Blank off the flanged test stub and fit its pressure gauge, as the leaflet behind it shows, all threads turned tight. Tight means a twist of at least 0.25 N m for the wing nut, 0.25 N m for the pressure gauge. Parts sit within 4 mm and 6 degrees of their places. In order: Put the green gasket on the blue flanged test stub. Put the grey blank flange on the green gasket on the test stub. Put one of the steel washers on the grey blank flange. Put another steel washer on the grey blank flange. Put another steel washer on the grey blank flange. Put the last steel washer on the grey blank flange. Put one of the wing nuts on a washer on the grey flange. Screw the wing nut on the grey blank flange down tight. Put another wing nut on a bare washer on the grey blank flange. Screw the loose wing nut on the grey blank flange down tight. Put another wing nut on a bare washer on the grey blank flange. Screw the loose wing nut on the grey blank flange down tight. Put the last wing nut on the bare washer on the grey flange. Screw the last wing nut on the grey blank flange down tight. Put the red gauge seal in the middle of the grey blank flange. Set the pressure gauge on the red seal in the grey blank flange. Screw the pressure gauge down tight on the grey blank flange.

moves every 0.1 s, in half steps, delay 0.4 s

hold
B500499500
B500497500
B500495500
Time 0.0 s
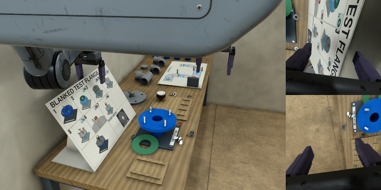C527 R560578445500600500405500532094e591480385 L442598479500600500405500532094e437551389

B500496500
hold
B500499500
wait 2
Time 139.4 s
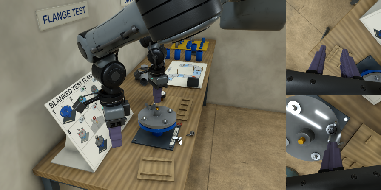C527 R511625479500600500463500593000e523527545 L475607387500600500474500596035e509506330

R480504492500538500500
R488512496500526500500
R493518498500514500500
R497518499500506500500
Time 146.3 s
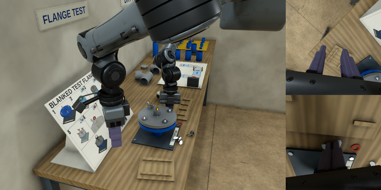C527 R526654487495599484600504496005e547549563 L475607387500600500474500596035e509506330

R498464501
R500474500
hold
hold
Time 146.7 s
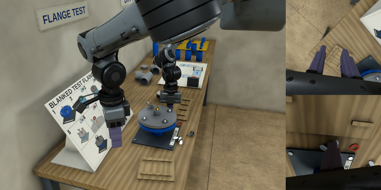C527 R527652488496599484600504496000e547548563 L476607387500600500474500596035e509506330

R500500500
hold
R500498500500500500530
R501492504
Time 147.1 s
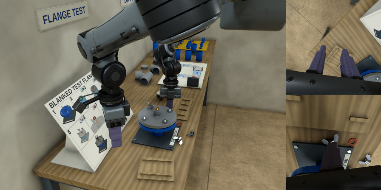C527 R526646488495599484600504496000e546545565 L475607387500600500474500596035e509506330

R502486506
R501484510
R501486508
R502492506
hold
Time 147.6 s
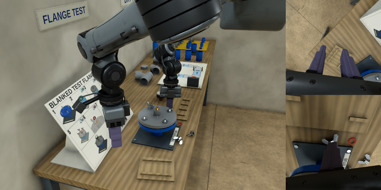C527 R527645488496599485600504496000e546545565 L475607387500600500474500596035e509506330

R500500500
hold
hold
hold
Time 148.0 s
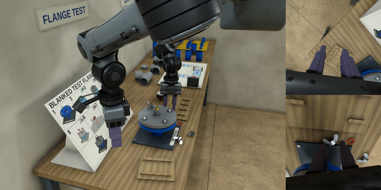C527 R527643490495599485600504496030e547544567 L475607387500600500474500596035e509506330

R498502501491496499524
R496506501482490498500
R493512504471484495500
R489518504460478495500
R488522502458476495500
R490526495461478497500
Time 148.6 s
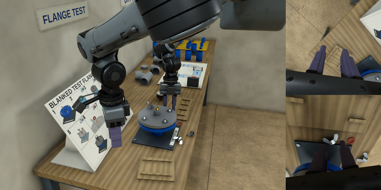C527 R527643489497598480600503498030e547543568 L475607387500600500474500596035e509506330

R495532485472486497500
R501536478485492499500
R504534480
R501526485
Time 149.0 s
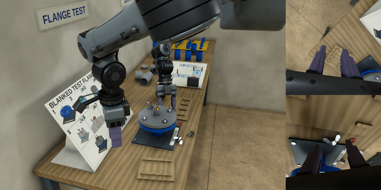C527 R524647490506589454599501514054e554543574 L475607387500600500474500596035e509506330

R500514494
R499506498500500500460
R500504500500500500460
R500504500500500500460
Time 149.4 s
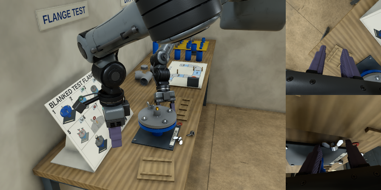C527 R524654486509583446598502519054e554548570 L475607387500600500474500596035e509506330

hold
hold
R500502500502500499490
R500500500500500500490e494494500
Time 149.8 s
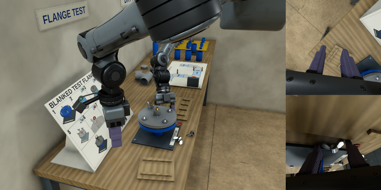C527 R524655485509583445598502520054e553549569 L475607387500600500474500596035e509506330

R500494500500502500490
R499484504
R498472520
R494464532
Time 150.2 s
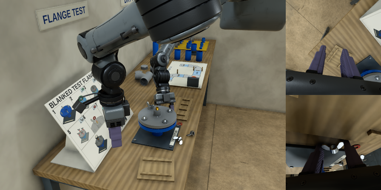C527 R524656485509583446598502520046e553549568 L475607387500600500474500596035e509506330

R493466534
R496476527
R498488513
hold
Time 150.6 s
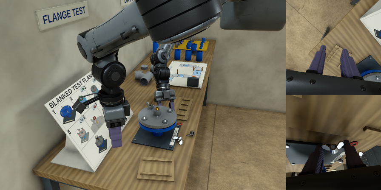C527 R524652487509583446598502519046e553546571 L475607387500600500474500596035e509506330

hold
hold
R501494502497490510500
R501484504493480523500
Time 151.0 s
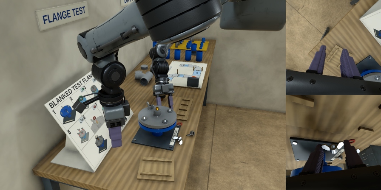C527 R523647493509583446598502519046e555542575 L475607387500600500474500596035e509506330

R503470508489466542500
R504460507487454555500
R505452502487448566500
R504450494489446573500e540470537
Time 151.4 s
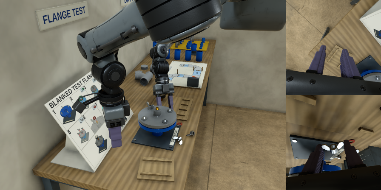C527 R523646493507583445597507524046e555542576 L475607387500600500474500596035e509506330

R506452485493446577500
R503454478498448579500
R504460469502450580500
R504464463505452581500
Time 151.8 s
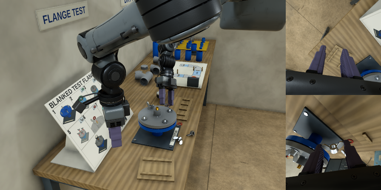C527 R524637494492578438571548552046e563536584 L475607387500600500474500596035e509506330

R500468458508456584500e512512498
R499472454512458585500
R498478452519462585500
R500482451520464584500
